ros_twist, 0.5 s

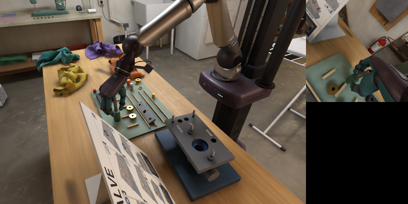R 661 51 58, 0 0 -100, 94 34 0, 26, tips 15 26 124, 23 68 125, 6 67 125, -10 40 66, -21 39 59. Base. Camera 793 585 492, -38 -71 -59, -89 46 1

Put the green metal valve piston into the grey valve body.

twist: {linear: {x: 0.000, y: 0.000, z: 0.000}, angular: {x: 0.00, y: 0.00, z: 0.00}}
gripper: {position: 0.007}
thumb: {thumb_x: 0.002, thumb_y: 0.018, thumb_z: -0.003}
index: {index_x: 0.001, index_y: -0.010, index_z: -0.001}
middle: {middle_x: 0.000, middle_y: -0.010, middle_z: -0.003}
ring: {ring_x: 0.000, ring_y: 0.001, ring_z: -0.003}
little: {little_x: 0.000, little_y: 0.002, little_z: -0.003}
cmd_vel: {linear: {x: 0.000, y: 0.000}, angular: {z: 0.000}}
